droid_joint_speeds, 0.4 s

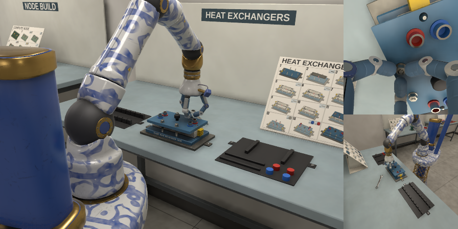R joints 25 35 11 92 -7 54 -120, 542 -144 70, 1 1 -100, -32 95 1, 14, tips 0 -15 133, 13 7 132, -13 8 132. Torso joints 503. Base. Camera -546 -354 496, 91 24 -35, 25 -97 -1

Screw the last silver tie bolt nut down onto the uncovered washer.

[0.34, 0.07, 0.49, 0.00, -0.35, 0.03, -1.79, 0.90, 0.000, 0.000, 0.000, 0.000, 0.000, 0.000, 0.000, 0.000, 0.000, 0.000, 0.000, 0.000, 0.000]
